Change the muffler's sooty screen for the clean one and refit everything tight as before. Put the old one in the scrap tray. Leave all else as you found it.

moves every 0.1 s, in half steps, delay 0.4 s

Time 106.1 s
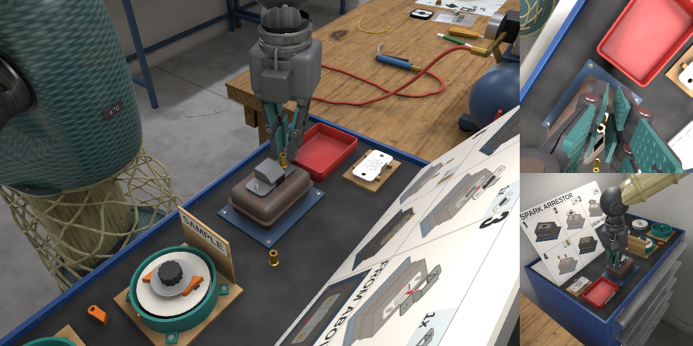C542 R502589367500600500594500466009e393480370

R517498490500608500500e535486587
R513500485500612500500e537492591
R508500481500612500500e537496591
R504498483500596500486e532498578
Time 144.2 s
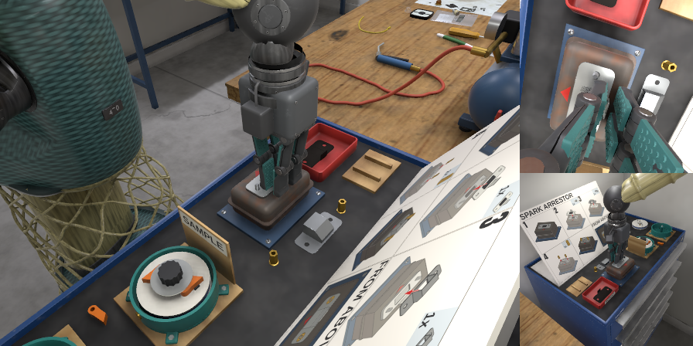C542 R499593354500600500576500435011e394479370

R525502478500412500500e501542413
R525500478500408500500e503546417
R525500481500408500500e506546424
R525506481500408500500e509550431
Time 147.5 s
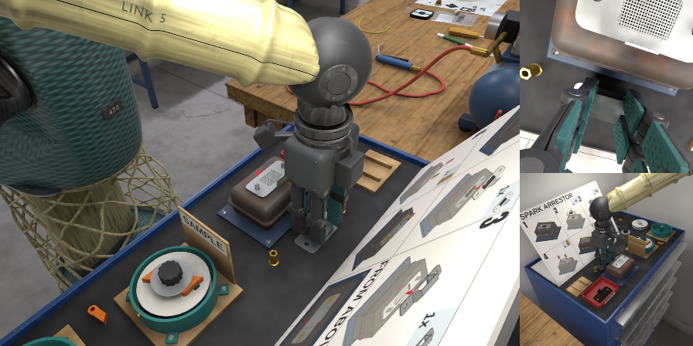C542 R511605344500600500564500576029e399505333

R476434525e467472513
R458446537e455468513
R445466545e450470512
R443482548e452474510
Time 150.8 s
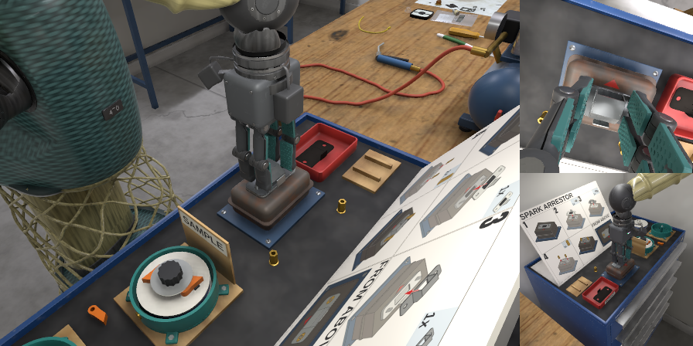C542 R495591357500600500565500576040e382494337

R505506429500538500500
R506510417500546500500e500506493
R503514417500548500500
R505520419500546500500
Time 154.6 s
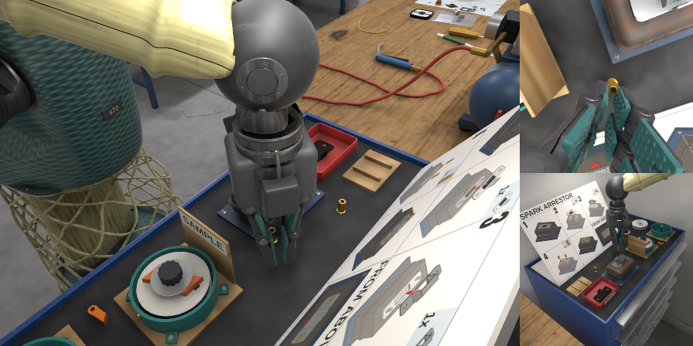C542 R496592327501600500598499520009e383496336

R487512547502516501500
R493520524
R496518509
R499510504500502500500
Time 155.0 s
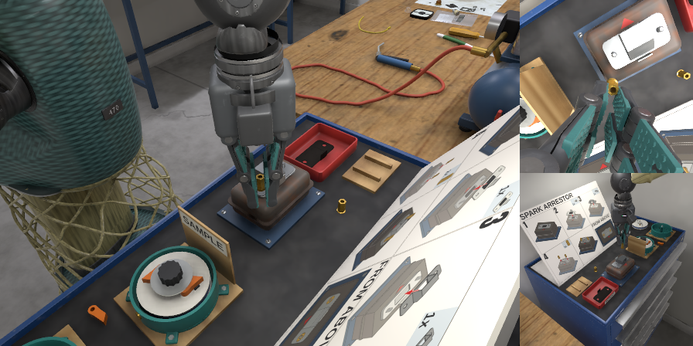C542 R492583343500600499600500503009e378486347

hold
R502500501500500500500
hold
hold
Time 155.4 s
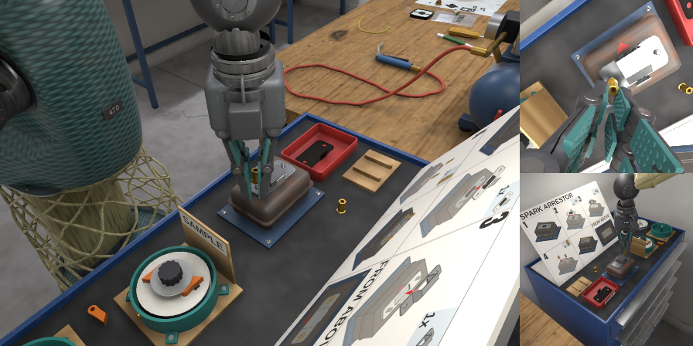C542 R491586346500600500600500499009e378485349

R499504502
R499506502
R499508502
R500508500
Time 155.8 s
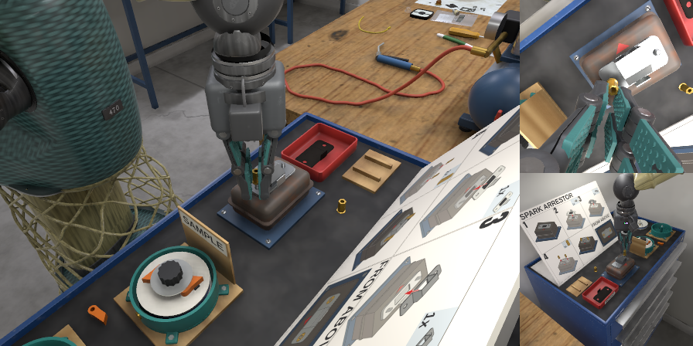C542 R491586346500600500600500499009e378485349

R500508500
R499506502500506500500
R492504502500540500500
R486504503500574500500e505470557
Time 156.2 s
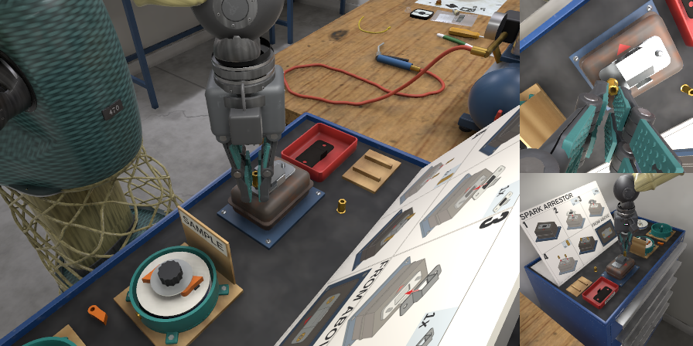C542 R491588346500600500600500499009e379485349

R484504506500590500500e509464572
R484502509501594503500e516464586
R487502513501596503500e523466594
R489502512499588502500e524472589
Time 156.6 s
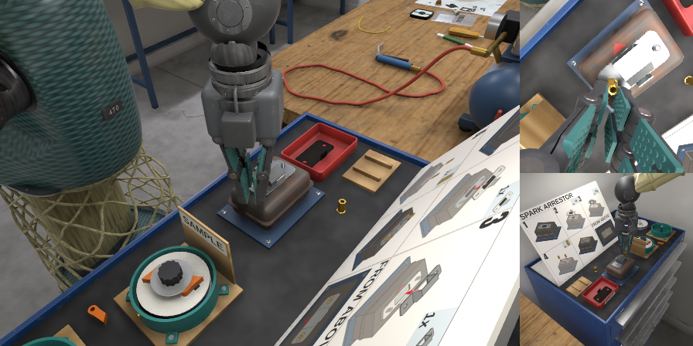C542 R490589346501600500598499479009e379484352

R494502508499556502500e519484557
hold
R500496500
R500492500
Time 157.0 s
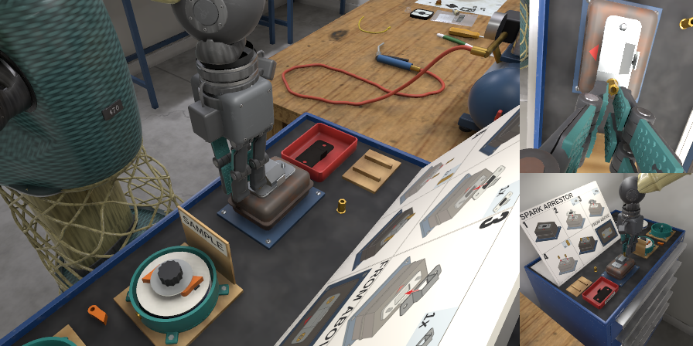C542 R486589348501600500561500421009e381476368

R500490500
R500490500500500500500
hold
hold
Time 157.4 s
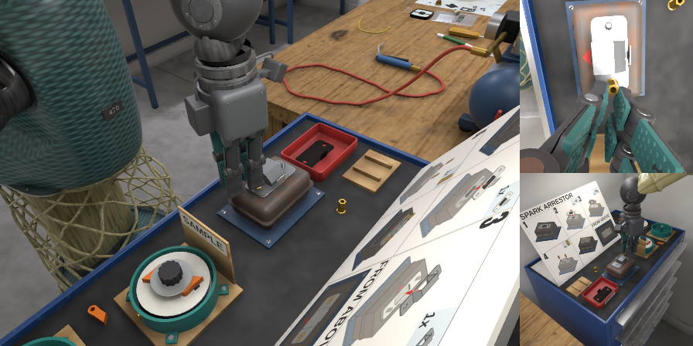C542 R486589349500600500548500412009e383474376

R505494493498454499510
R512498486498406499505e477530406
R516500484501388498500e476542384
R516504487503388499500e483548391
R519502496500388500500e491550404
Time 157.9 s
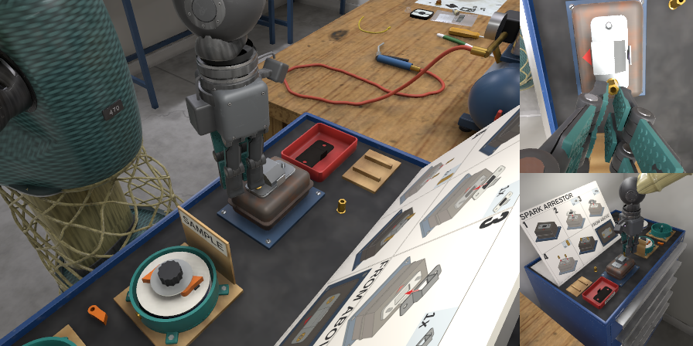C542 R486589349499600500548500412009e383474376

R518500502498402499486e497546423
R504500501500482500500e499510484
R487500501502566501500
R481500504500606500500e506452587
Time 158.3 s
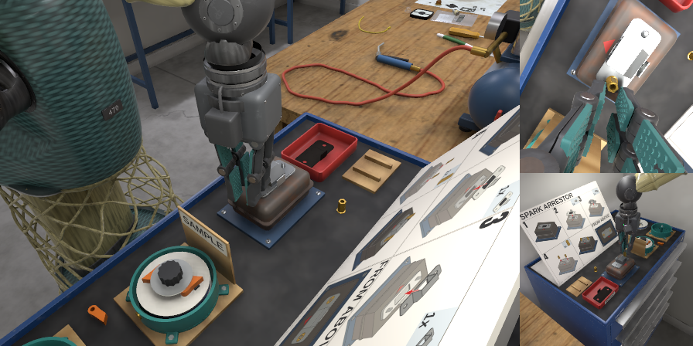C542 R490589346500600500598500480014e379485350

R480500508500616500500e510452599
R482500512499616502500e518456607
R487500513499606502500e525464605
R493500510499568502500
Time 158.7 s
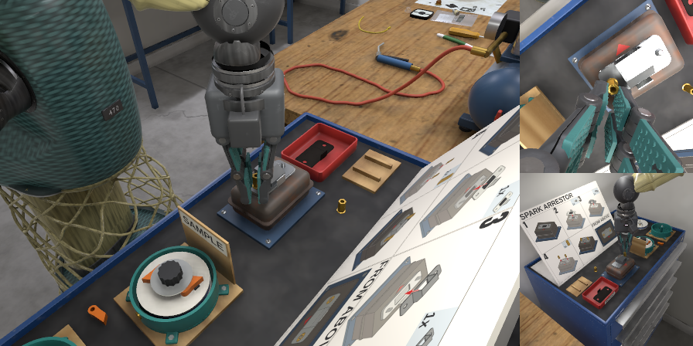C542 R490589346500600501599500487009e379484351

R499500502499518502510
R506500492501458503505
R511500488500410500500e482530410
R515500486500390500500e477540392
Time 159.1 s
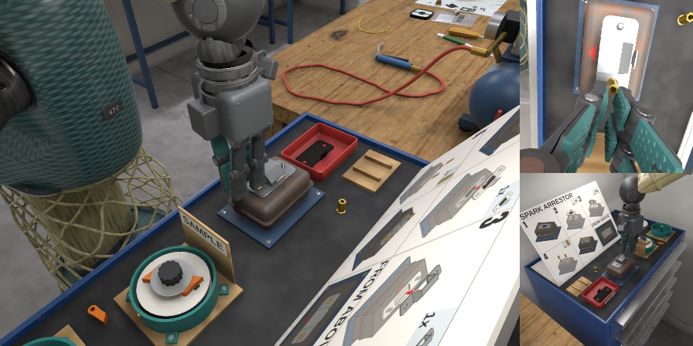C542 R486589349501600500552499414009e383474375

R517500490500388500500e485546398
R521500495500388500500e492550405
R519502501500402500486e496546424
R503500499500482500500e499510484
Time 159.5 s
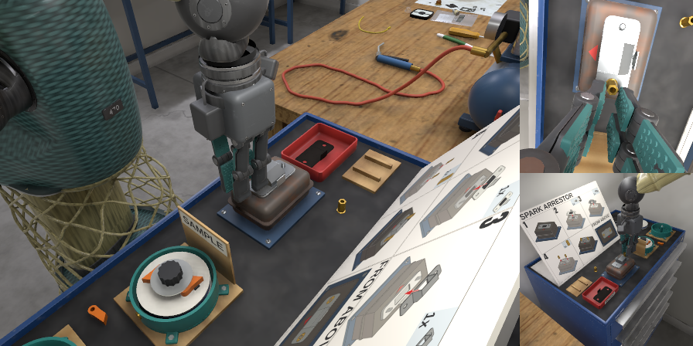C542 R487589348500600500574500433014e381477366

R489500502500566500500
R481500506498606499500e504452585
R482500509500614500500e510452599
R482500512502616501500e518454607
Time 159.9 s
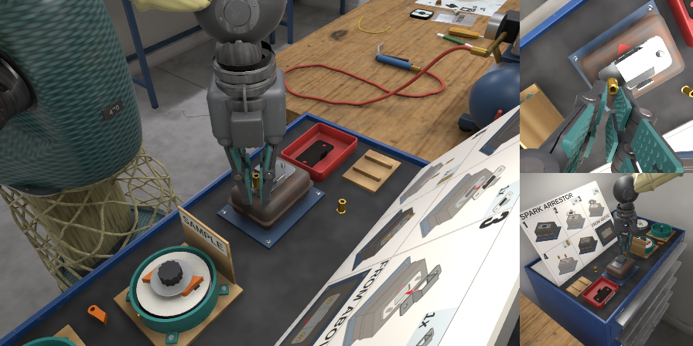C542 R491589346500600500600500509009e379487347

R487498515499608502500e525462605
R493498510498568503500e520478570
R499498502499516502510e508496520
R506500492500456500505
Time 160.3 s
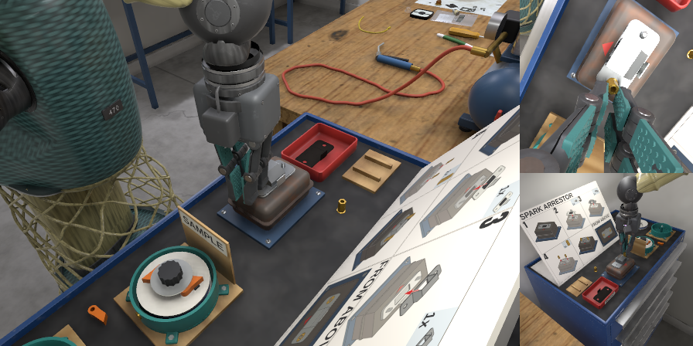C542 R488589347501600501585499447009e379479360

R511500488500410500500e481530412
R516500487500390500500e480542392
R518500488500388500500e485546398
R519500496500388500500e491550407
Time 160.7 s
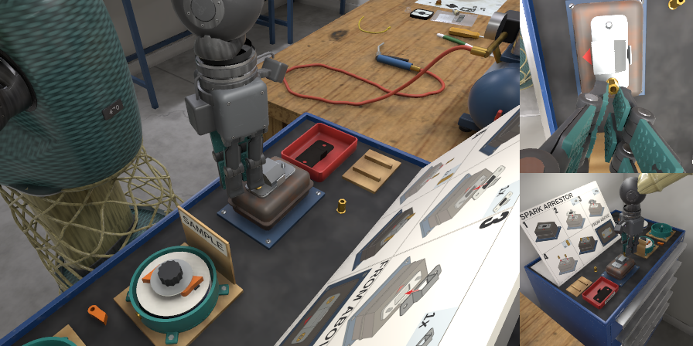C542 R486589348500600499553499415018e382475371

R519500501500404500486e497546423
R503500499500482500500e500510486
R487500501500566500500
R479500502500608500500e504452585
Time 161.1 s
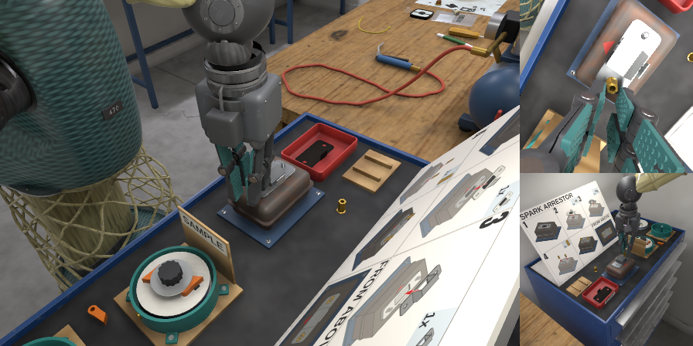C542 R489589346500600500595500470014e379482354

R480500508499616502500e509452596
R482500512499616502500e518454607
R487500513499606502500e524462606
R492500509499568502500
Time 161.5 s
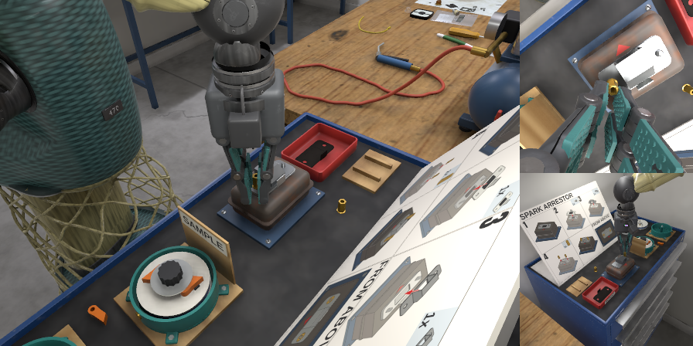C542 R490589346500600501599500487009e379484350

hold
hold
hold
R506498492499454502510
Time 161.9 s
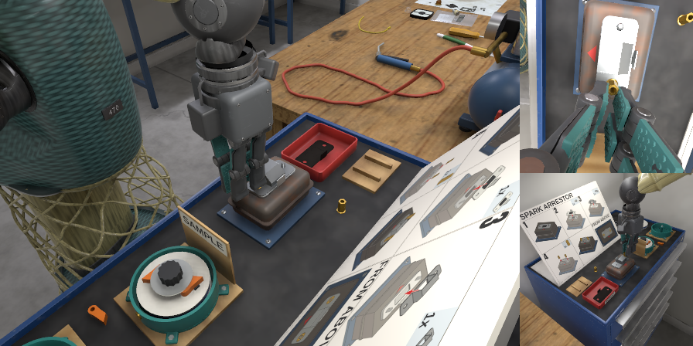C542 R486589349501600500552499414009e382474374

R510498485499406502505e480530409
R515500486500388500500e478542390
R517502490500388500500e485548395
R521500498500388500500e491550407
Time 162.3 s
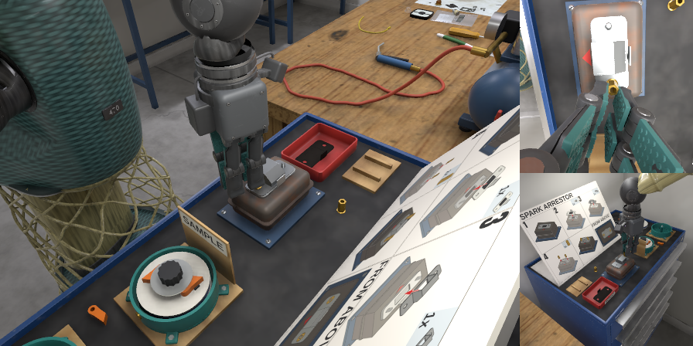C542 R486589349500600499551499414009e382475371

R519500501500404500486e498544426
R504500498500482500500e499508484
R487500501500566500500
R481500504500606500500e503452584
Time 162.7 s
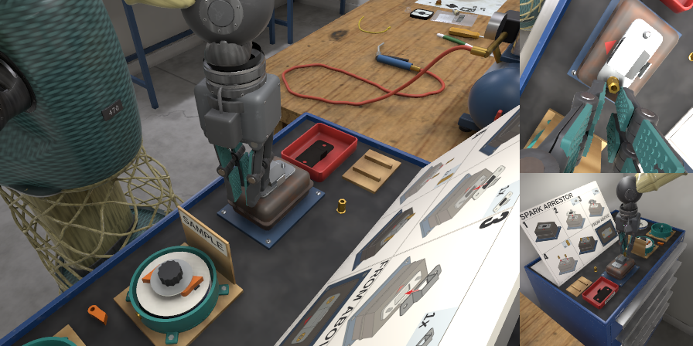C542 R489589346500600500595500470014e379482354

R478500507500616500500e508452598
R482500512499616502500e518454607
R487498513499608502500e524462606
R492498509499568502500
